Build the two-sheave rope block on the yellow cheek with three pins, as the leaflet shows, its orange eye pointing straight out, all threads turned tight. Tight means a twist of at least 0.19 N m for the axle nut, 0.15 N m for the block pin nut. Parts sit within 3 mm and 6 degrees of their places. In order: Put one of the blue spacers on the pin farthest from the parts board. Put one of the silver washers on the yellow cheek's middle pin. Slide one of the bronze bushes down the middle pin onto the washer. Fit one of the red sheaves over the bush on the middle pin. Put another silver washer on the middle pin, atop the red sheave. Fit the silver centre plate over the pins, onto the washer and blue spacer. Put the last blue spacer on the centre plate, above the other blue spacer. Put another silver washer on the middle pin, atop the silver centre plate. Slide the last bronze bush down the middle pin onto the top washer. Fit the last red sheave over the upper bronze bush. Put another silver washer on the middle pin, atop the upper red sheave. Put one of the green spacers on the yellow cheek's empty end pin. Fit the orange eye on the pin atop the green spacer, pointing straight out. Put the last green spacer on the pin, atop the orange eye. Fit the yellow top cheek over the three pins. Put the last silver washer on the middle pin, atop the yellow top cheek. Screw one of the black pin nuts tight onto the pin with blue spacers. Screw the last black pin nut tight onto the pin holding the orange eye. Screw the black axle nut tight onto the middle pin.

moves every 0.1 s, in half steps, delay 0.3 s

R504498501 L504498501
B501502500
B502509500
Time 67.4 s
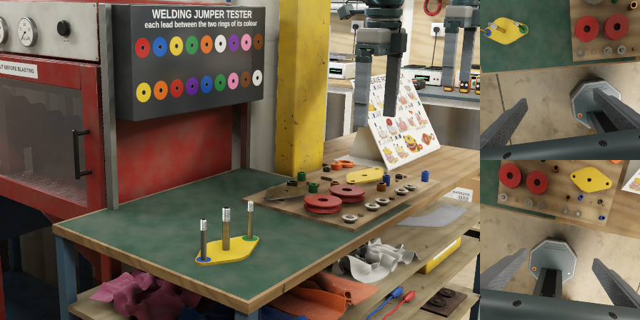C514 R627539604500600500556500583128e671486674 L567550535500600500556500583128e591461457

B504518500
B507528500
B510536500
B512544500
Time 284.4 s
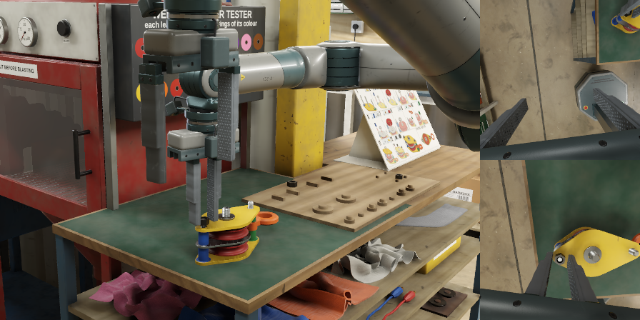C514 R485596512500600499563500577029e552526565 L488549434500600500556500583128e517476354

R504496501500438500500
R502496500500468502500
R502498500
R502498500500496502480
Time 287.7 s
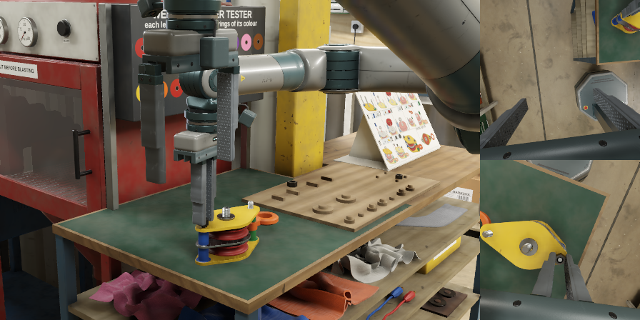C514 R485596513500600500438500421018e553527566 L488549434500600500556500583128e517476354

R504498499498646500500
R504498499500644500500
R504498499500624500500
R504498499500600500511
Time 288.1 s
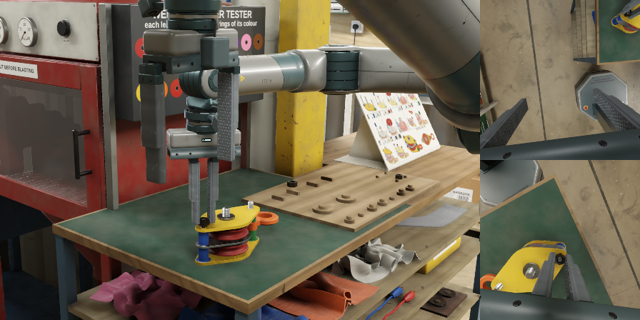C514 R485596513500600500401500490018e553528566 L488549434500600500556500583128e517476354

R504498499498562500500
hold
R502498502500512500500
R502498502500500500500
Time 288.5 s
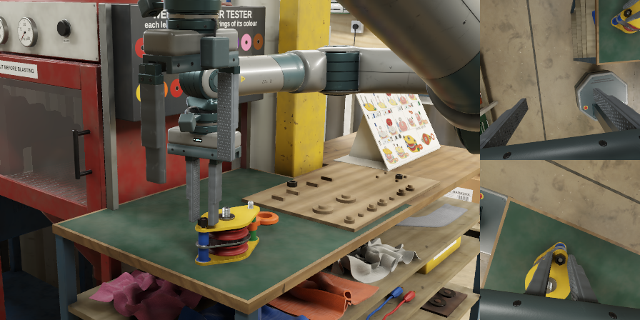C514 R485596512500600500412500548029e553528565 L488549434500600500556500583128e517477354

R502498500500478500500
R504498501500452500500
R504498501500416500500
R504498501500386500500
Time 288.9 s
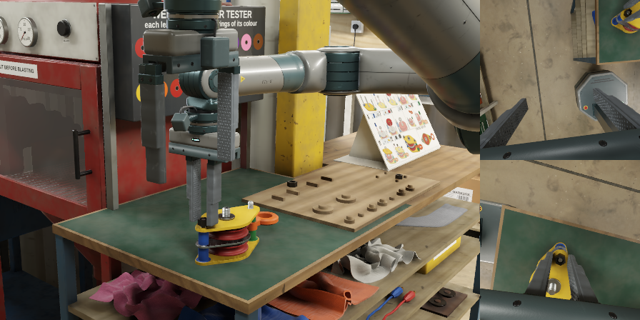C514 R485596512500600500415500552029e553528565 L488549434500600500556500583128e517476354

R504498501500366502500
R502498500500358502500
R502498500500356502500
R504496501500354500500
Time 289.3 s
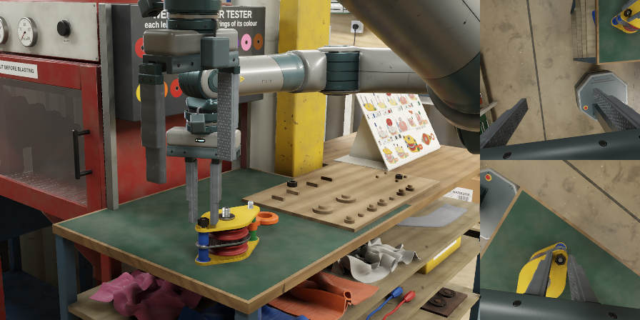C514 R485596512501600500400501509029e553528565 L488549434500600500556500583128e517476354

R504496501500354500500
R504498501500354500500
R504498501500354502500
R502498500500354502500
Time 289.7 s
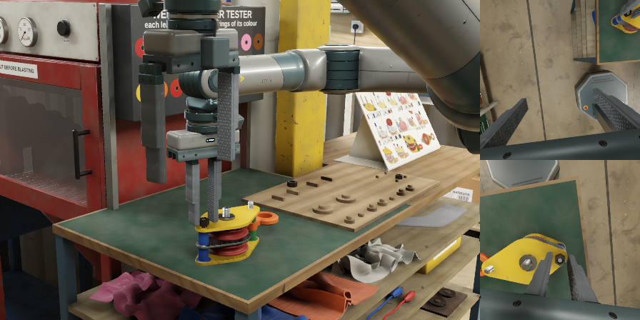C514 R485596512501600500431500428029e552527565 L488549434500600500556500583128e517476354

R502498500500354502500
R502498500500354502500
R504498501500354500500
R504498501500352500500
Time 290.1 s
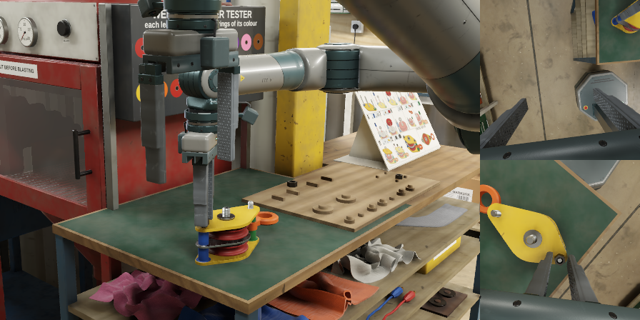C514 R485596512500600500504500400029e552527565 L488549434500600500556500583128e517476354

R504498501500352500500
R502498500500354502500
R502498500500354502500
R504498501500354502500
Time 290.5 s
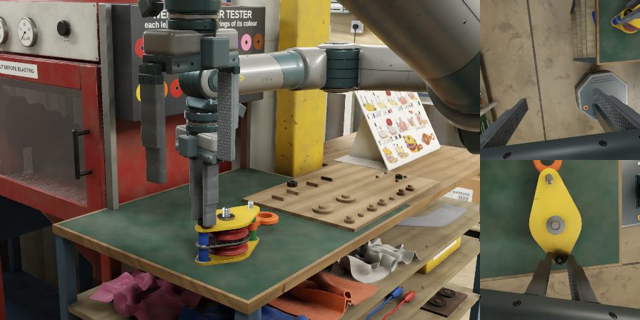C514 R485596512501600500575499434029e552527565 L488549434500600500556500583128e517476354

R504498501500354500500
R504498501500354500500
R502498500500354500500
R502496500500354500500
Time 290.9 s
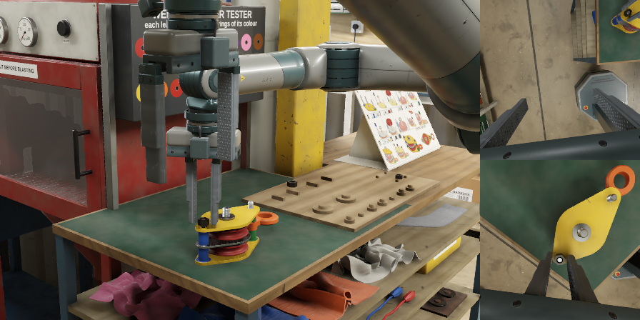C514 R485596512500600500600500508029e553526566 L488549434500600500556500583128e517476354

R502496500500354502500
R504496501500358502500
R504498501500376502500
R504498501500402500500
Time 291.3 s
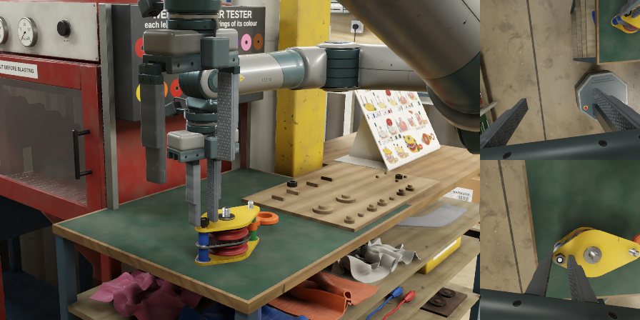C514 R485596512500600500563500578029e552526565 L488549434500600500556500583128e517476354

R504498501500438500500
R502498500500468500500
hold
R502498500500496500480
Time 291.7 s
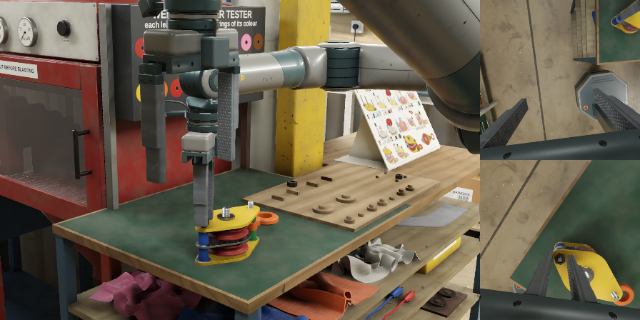C514 R485596512500600499509501600029e553526566 L488549434500600500556500583128e517476354

hold
hold
hold
hold
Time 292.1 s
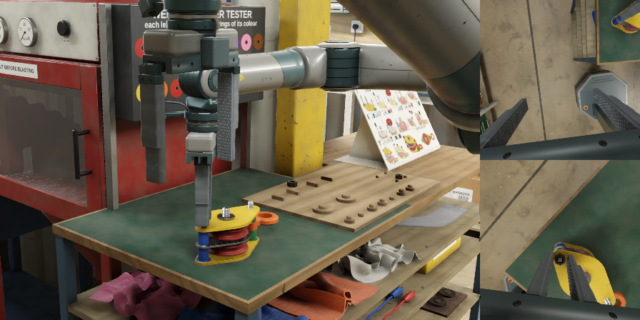C514 R485596512500600499503501600018e552526565 L488549434500600500556500583128e517476354

hold
R504498499500522500500
R504498499500548500500
R504498499500586500500
R504498499500614500500
R504498499500634500500
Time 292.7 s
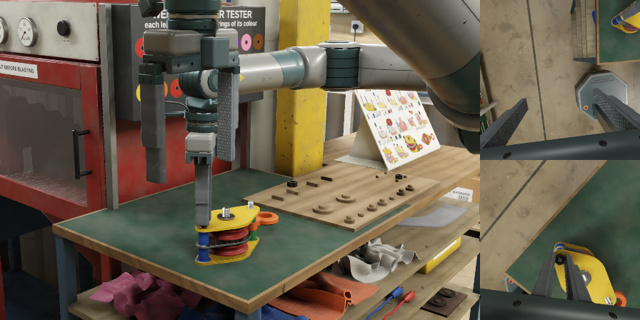C514 R485596513500600500512500599018e552526565 L488549434500600500556500583128e517477354

R504498499500642500500
R504498501500646500500
R504498501500646500500e499510496
R504498501500648500500
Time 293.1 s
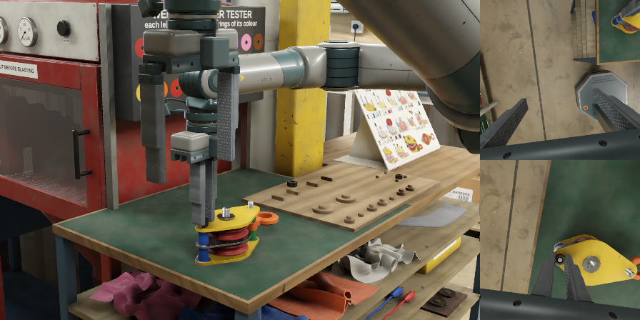C514 R485596513500600500571500571018e552526565 L488549434500600500556500583128e517477354

R504498501500648500500
R504498499498648500500
R504498499498646500500
R504498499498646500500
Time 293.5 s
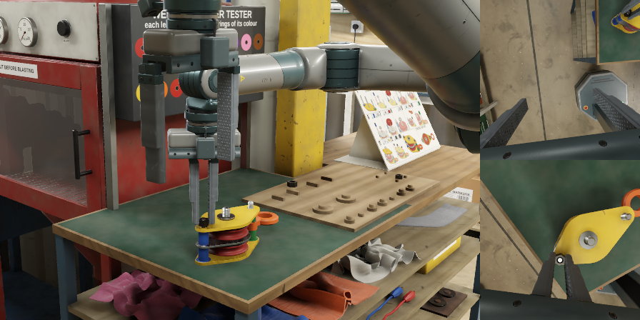C514 R485596513500600500600500497018e552527565 L488549434500600500556500583128e517476354

R504498499500646500500
R504498499500646500500
R504498499500646500500
R504498499498646500500
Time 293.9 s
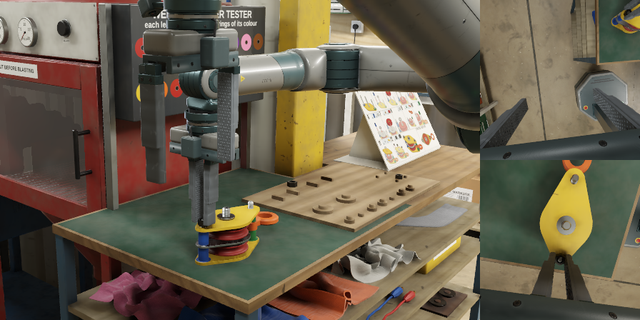C514 R485596513500600500567500426018e553527565 L488549434500600500556500583128e517476354

R504498499498646500500
R504498499498648500500
R504498499498648500500
R504498499498648500500
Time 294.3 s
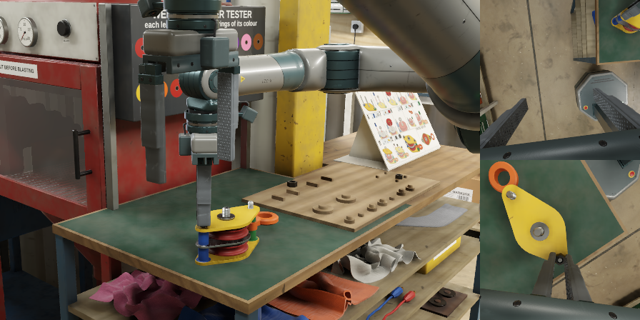C514 R485596513500600500493500400018e553527565 L488549434500600500556500583128e517476354

R504498499498646500500
R504498499498646500500
R504498499498646500500
R504498499498646500500
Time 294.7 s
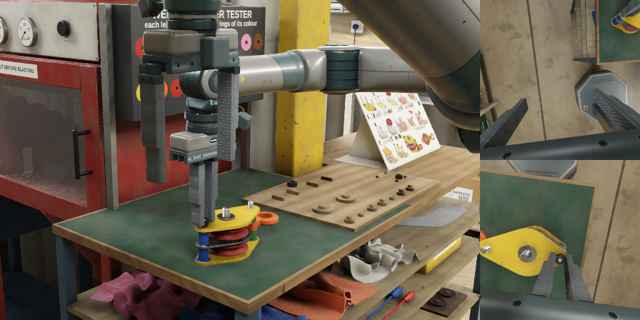C514 R485596513500600500423500436018e552528565 L488549434500600500556500583128e517476354

R504498499498642500500
R504498499498624500500
R504498499498600500511
R504498499498564500500
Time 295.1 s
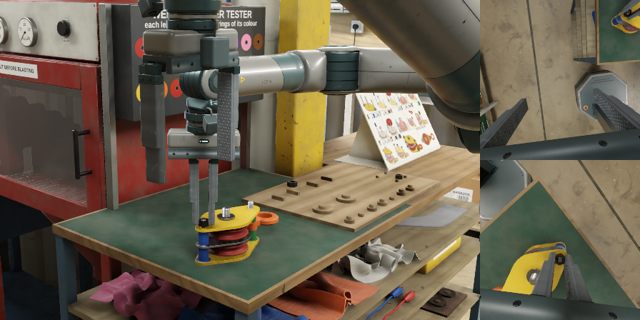C514 R485596513500600500401500511018e553528565 L488549434500600500556500583128e517476354

hold
R504498503500512500500
R502498502500498500500
R502498502500478500500
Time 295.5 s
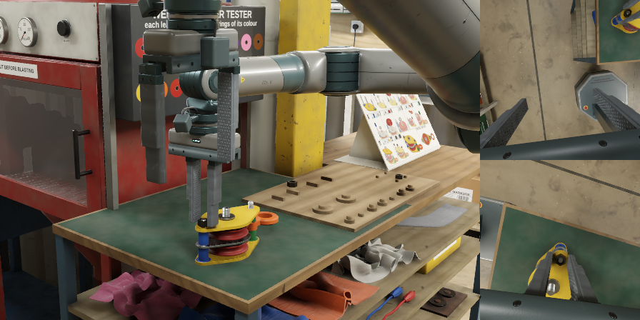C514 R485596512500600499415500552029e553529565 L488549434500600500556500583128e517476354

R502498500500452500500
R504496501500416500500
R504496501500386500500
R504496501500366502500
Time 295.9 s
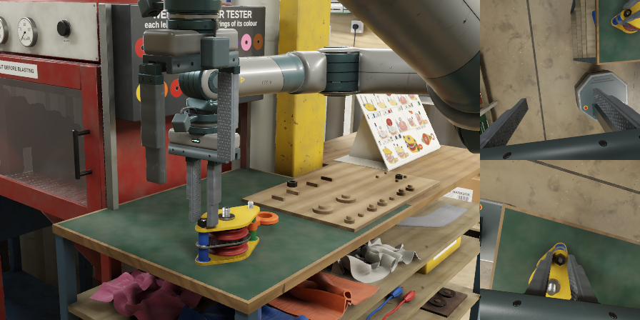C514 R485596512500600499411501545029e553529565 L488549434500600500556500583128e517476354

R502498500500358502500
R502498500500354502500
R504498501500354502500
R504498501500354500500
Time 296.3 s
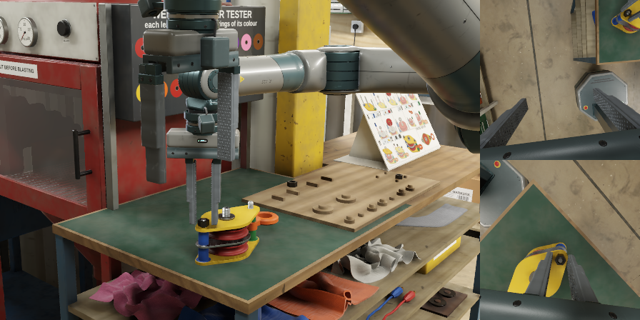C514 R485596512500600499400500490029e552528565 L488549434500600500556500583128e517476354

R504498501500354500500
R504498501500354500500
R502498500500354502500
R502498500500354502500
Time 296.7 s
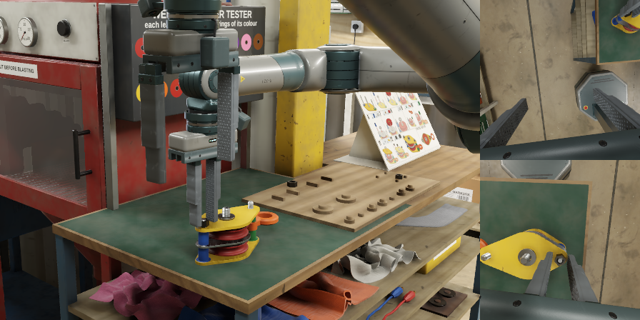C514 R485596512500600500438500422029e553527566 L488549434500600500556500583128e517476354

R502498500500354502500
R504498501500354502500
R504498501500354500500
R504498501500354500500
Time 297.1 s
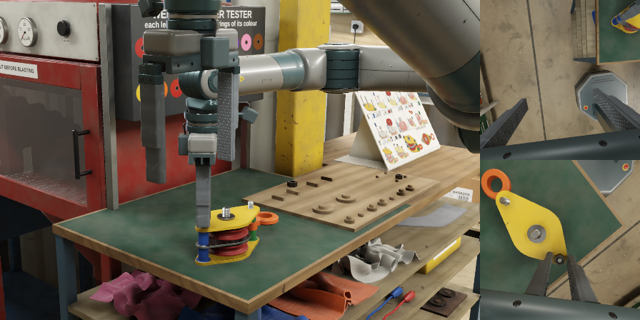C514 R485596512500600500513500401029e552527565 L488549434500600500556500583128e517476354

R502498500500354500500
R502498500500354502500
R502498500500354502500
R504498501500354502500
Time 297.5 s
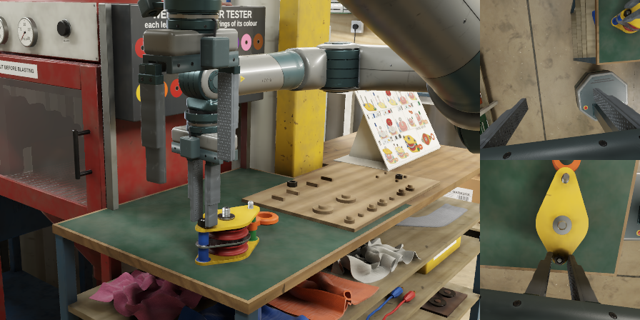C514 R485596512501600500586499449029e552526565 L488549434500600500556500583128e517476354

R504498501500354500500
R504498501500354500500
R504496501500354500500
R502496500500352500500
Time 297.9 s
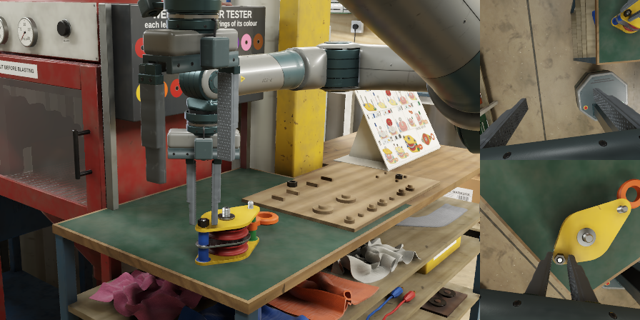C514 R485596512500600499596500527029e553526566 L488549434500600500556500583128e517476354

R502496500500356502500
R504498501500376502500
R504498501500402502500
R504498501500438500500
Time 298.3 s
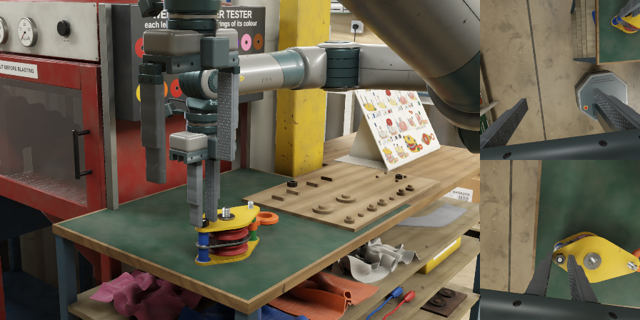C514 R485596512500600499556500583029e553526565 L488549434500600500556500583128e517476354

hold
hold
R502498500502496500480
hold
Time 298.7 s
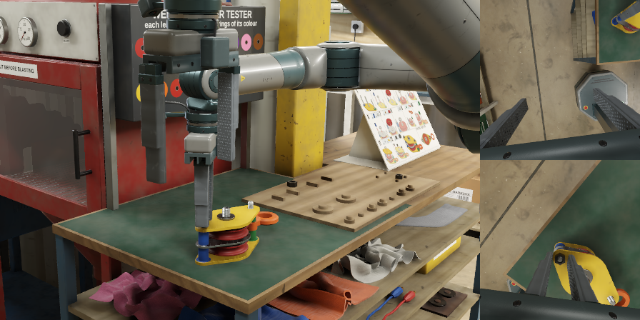C514 R485596512500600499505501600029e553526566 L488549434500600500556500583128e517476354

hold
hold
hold
hold
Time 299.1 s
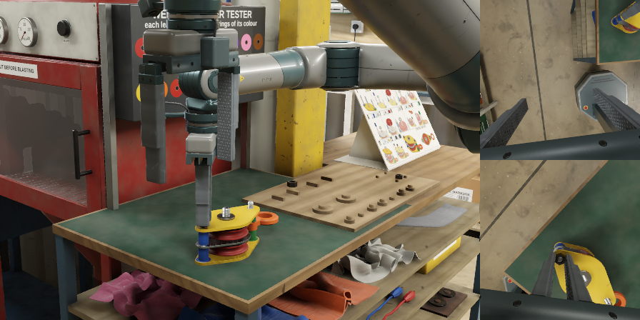C514 R485596513501600500504500600018e552526565 L488549434500600500556500583128e517476354

R504498501500524500500
R504498501500550500500
R504498501500586500500
R504498501500614500500
R504498501500634500500
R504498501500642500500
R504498501500646500500e499514496
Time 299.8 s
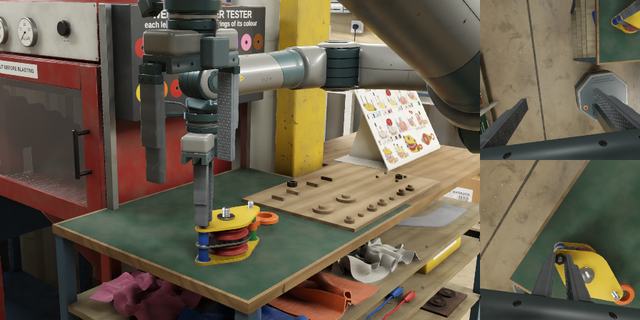C514 R485596512501600500532500595018e552526565 L488549434500600500556500583128e517476354

R504498501500646500500
R504498501500646500500
R504498501500646500500
R504498501500646500500
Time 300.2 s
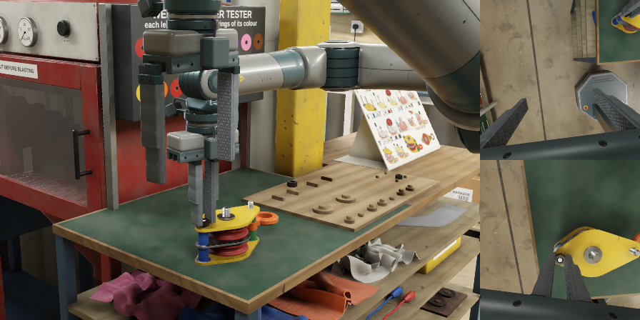C514 R485596512500600500589500545018e552527565 L488549434500600500556500583128e517476354

R504498501500646500500
R504498501500646500500
R504498501500646500500
R504498501500646500500
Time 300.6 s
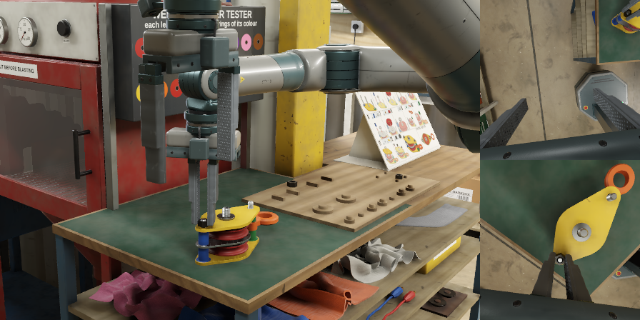C514 R485596512500600500594500467018e553528565 L488549434500600500556500583128e517476354

R504498501500646500500
R506498501498646500500
R506498499498646500500
R506498499498648500500
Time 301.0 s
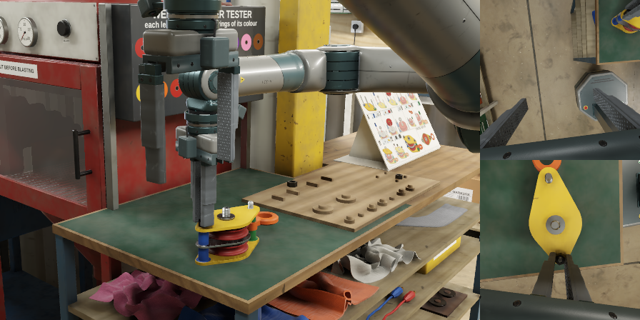C514 R485597512500600500551500414018e553528565 L488549434500600500556500583128e517476354

R506498499498648498500
R504498499498646498500
R504498499498646498500
R504498499500646498500
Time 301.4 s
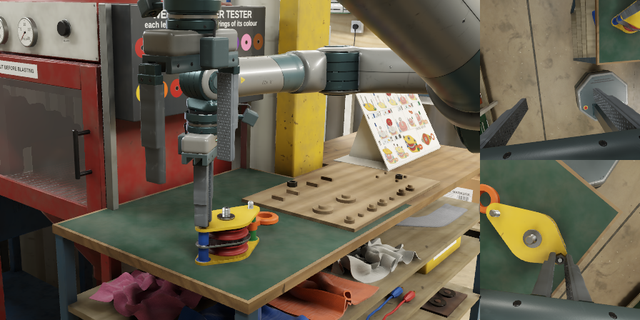C514 R485597513500600500463500407018e553528566 L488549434500600500556500583128e517476354

R504498499500646500500
R504498499500646500500
R504498499500642500500
R504498499498624500500
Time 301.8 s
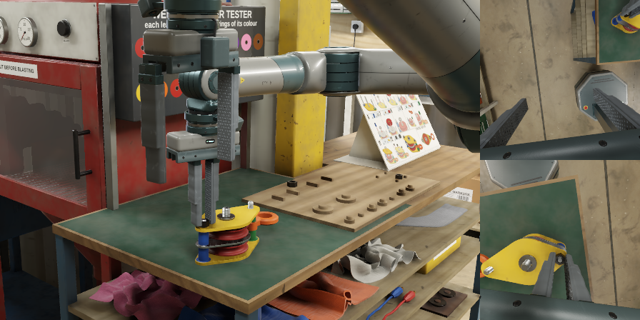C514 R485597513500600500408500462018e553529565 L488549434500600500556500583128e517476354

R504498499498598500511
R504498499498562500500
hold
R504498501500512500500
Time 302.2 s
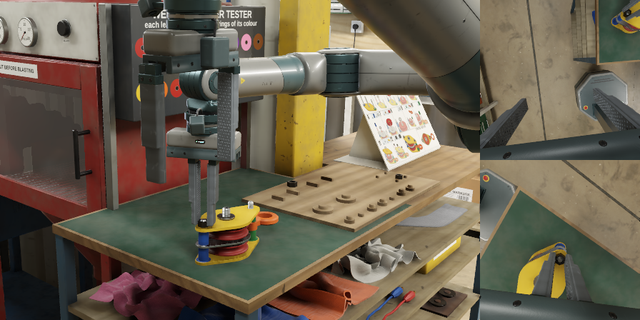C514 R485597513500600500406500535018e553530565 L488549434500600500556500583128e517476354

R502498502500500500500
R502498502500480500500
R502498500500452500500
R504498501500416500500
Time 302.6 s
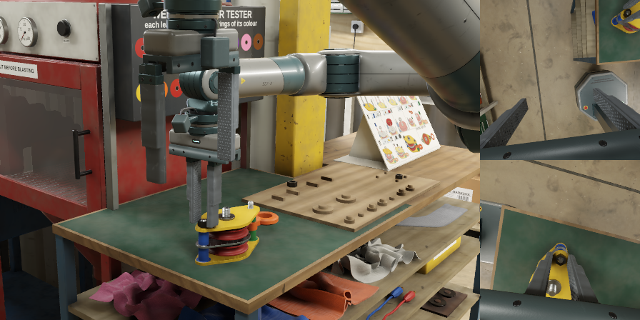C514 R485597512500600500415500553029e553530565 L488549434500600500556500583128e517476354

R504498501500386500500
R504498501500366500500
R504498501500358502500
R502498500500356502500
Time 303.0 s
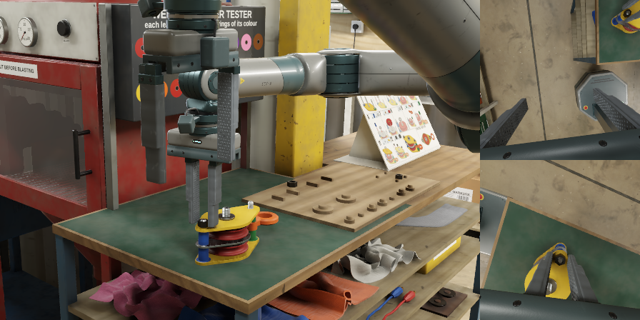C514 R485597512500600500404500527029e553529565 L488549434500600500556500583128e517476354

R502496500500354502500
R502496500500354502500
R504496501500354502500
R504498501500354500500
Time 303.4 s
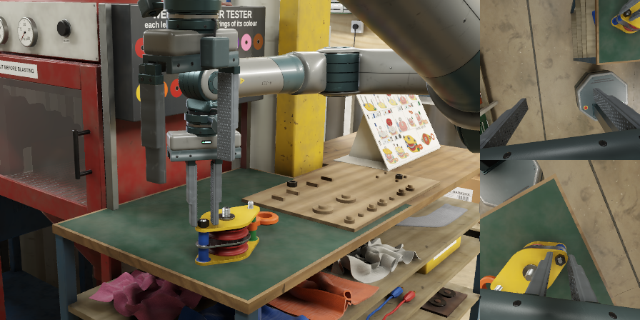C514 R485597512500600499408500461029e553529565 L488549434500600500556500583128e517476354

R504498501500354500500
R502498500500354500500
R502498500500354502500
R504498501500354502500
